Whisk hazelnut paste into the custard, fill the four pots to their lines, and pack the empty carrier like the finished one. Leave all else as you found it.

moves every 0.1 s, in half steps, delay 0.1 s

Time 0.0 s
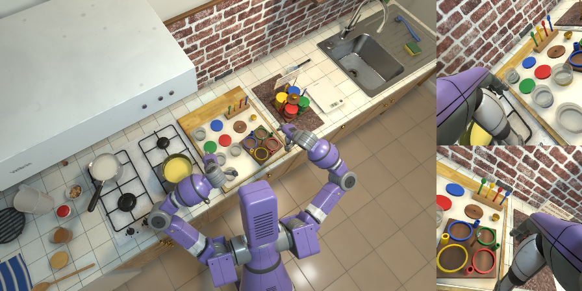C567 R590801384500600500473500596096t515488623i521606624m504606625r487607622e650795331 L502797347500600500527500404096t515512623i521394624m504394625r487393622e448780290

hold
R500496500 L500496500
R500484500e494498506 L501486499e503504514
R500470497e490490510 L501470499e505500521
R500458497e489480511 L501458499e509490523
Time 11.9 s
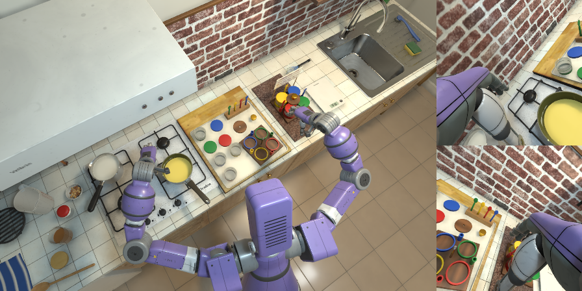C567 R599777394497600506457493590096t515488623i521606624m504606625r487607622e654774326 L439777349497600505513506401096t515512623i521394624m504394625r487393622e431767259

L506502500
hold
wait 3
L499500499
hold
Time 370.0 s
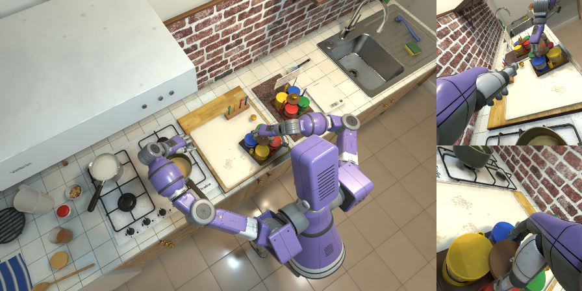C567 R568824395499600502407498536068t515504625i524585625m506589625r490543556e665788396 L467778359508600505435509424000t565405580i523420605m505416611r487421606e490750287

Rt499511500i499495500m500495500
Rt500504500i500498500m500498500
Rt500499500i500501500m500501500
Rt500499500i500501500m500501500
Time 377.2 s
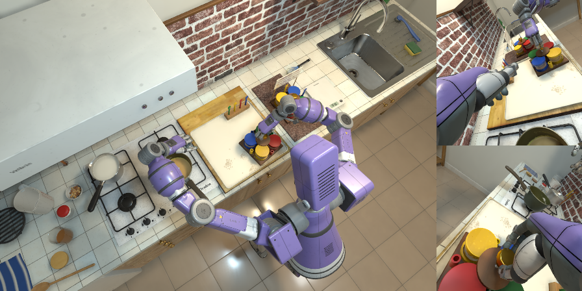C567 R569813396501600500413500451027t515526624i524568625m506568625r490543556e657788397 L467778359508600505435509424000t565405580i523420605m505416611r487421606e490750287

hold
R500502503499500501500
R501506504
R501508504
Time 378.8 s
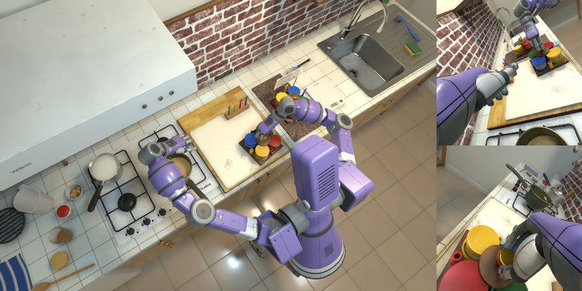C567 R569816396500600499413500451027t515526624i524568625m506568625r489543556e657790397 L467778359508600505435509424000t565405580i523420605m505416611r487421606e490750287

R499500501501508501500
R499500501503522500500
R499500501503554500500
R499500501501586499500
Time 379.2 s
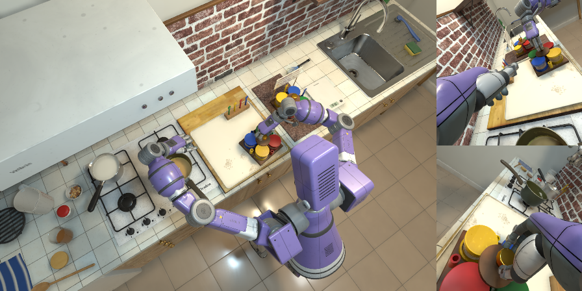C567 R569816396500600501408500461027t515525624i524568625m506568625r489543556e659789397 L467778359508600505435509424000t565405580i523420605m505416611r487421606e490750287

R499500501500604500500
R499502501500606500500
R500502503501604501500
R500500503501608501500
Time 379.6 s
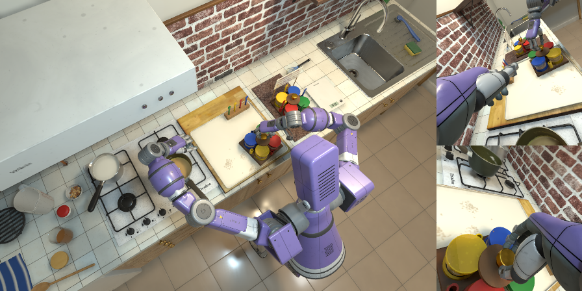C567 R569816396501600501405501531027t515525624i524567625m506568625r489543556e664787396 L467778359508600505435509424000t565405580i523420605m505416611r487421606e490750287

R500500503500610500500e435490515
R500502503500602500500t500512497i499494499m500495498
R499500501501572501500t500504499i500498499m500498499
R500500503500538500500t501500500i500501500m500501500
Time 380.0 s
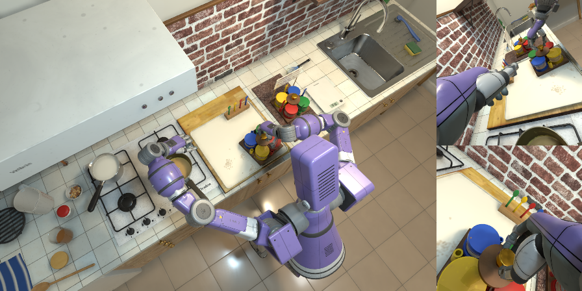C567 R569816396501600501450500587028t514525624i524567625m506568625r489543556e653786398 L467778359508600505435509424000t565405580i523420605m505416611r487421606e490750287

R501500501500508500500t501499500i500502500m500501500
R500502500500482500500t501499500i500503500m500502500
R500502500500442500500t500499500i500503500m500503500
R500502500499406499500t500498500i500503500m500504500e579500488
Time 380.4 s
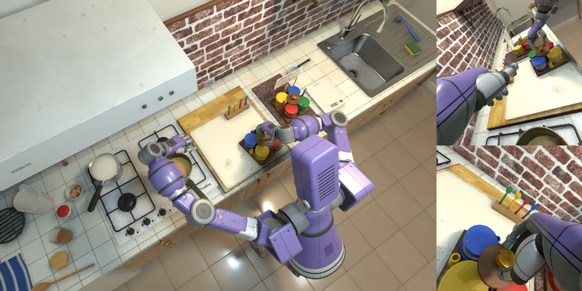C567 R569817396501600501450500587032t515522624i524569625m506569625r489543556e650786399 L467778359508600505435509424000t565405580i523420605m505416611r487421606e490750287

R501500501500388500500
R501498501499386501500r500499501
R499500501499386501500i500501500r500499505
R497498500499388501500i500502500
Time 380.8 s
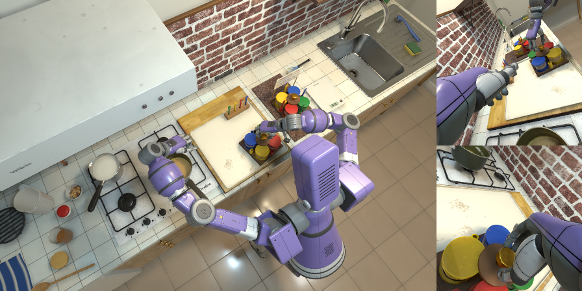C567 R569817396502600501403501526037t515521624i524572625m506573625r489543557e664786396 L467778359508600505435509424000t565405580i523420605m505416611r487421606e490750287

R499500501497388503500r501499505
R499498501499386501500m500501500r501499505
R500500500500384503500
R499500499500388503500t500502500i499499500m500499500r500499504e412498513
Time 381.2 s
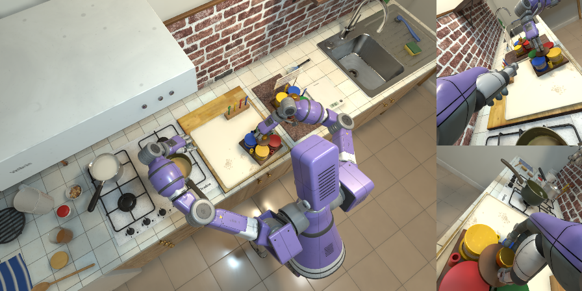C567 R569817396500600501415500447038t515521624i524574625m506573625r490541563e658789397 L467778359508600505435509424000t565405580i523420605m505416611r487421606e490750287

R499500499500420500500t500508500i499493500m500493500r500499502
R499498499500458500500t500504501i500495501m500495501
R500498500501490499500t501505499i500499500m500499500r500500499
R500502500501512499500t501510497i500498499m500499499r500500497
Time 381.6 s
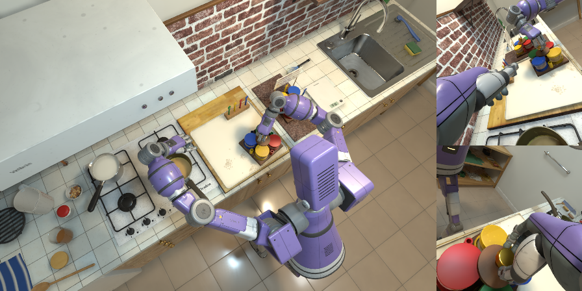C567 R569816396499600500449499414031t515523625i524570626m506569625r490540566e645789399 L467778359508600505435509424000t565405580i523420605m505416611r487421606e490750287

R500502500501552499500t502516495i499495498m500496497
R500500500500592500500m500495498r500500497
R501500499500610500500t503516497i499493499m500494499r500500497e589492489
R501500499501614501500t502513497m500496499
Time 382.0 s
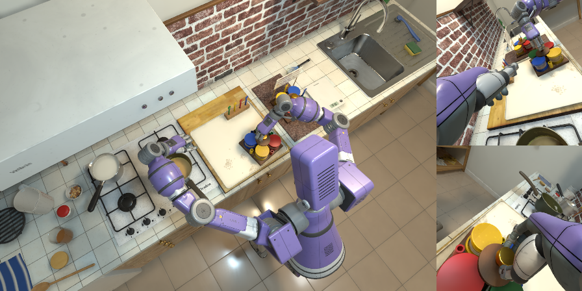C567 R569817397500600501417501445028t514526623i524570625m506568624r490541563e653789398 L467778359508600505435509424000t565405580i523420605m505416611r487421606e490750287

R500500497500612500500t503515497i499492499m500495499r500500497
R499500499499610501500t503515496r500500497
R499500499499610501500
R499500499500612500500i499493498r500501497
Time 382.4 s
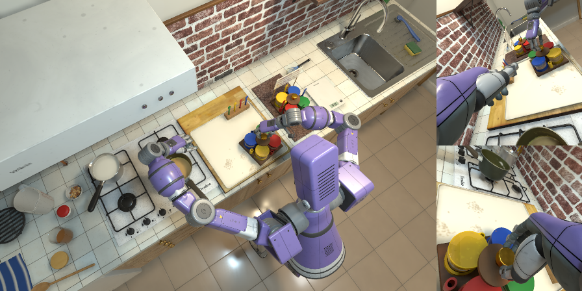C567 R569817396501600500402501522028t513526624i524569625m507568624r490541559e665786396 L467778359508600505435509424000t565405580i523420605m505416611r487421606e490750287

R497502497501610499500
R497500500501614499500t504514497i499494499e417488517
R497500500503588500500t502506499i500497500m500498500r500500501
R497500500503552500500t501500500i500501500m500501500r500499501
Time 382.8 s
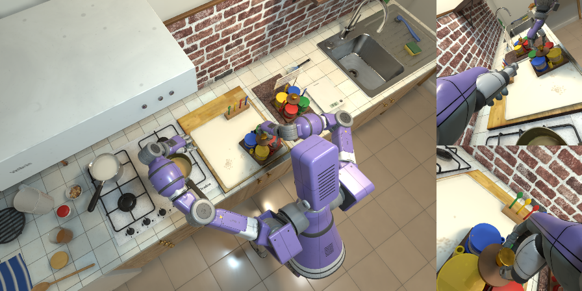C567 R569817396500600500446500584028t513526624i524569625m507568624r490542557e655784398 L467778359508600505435509424000t565405580i523420605m505416611r487421606e490750287

R497500500501516499500t501499500
R499500501500494497500t501499500i500502500m500502500
R499500501499456499500t501499500i500503500m500502500
R500502503499418499500t501498500i500504500m500503500
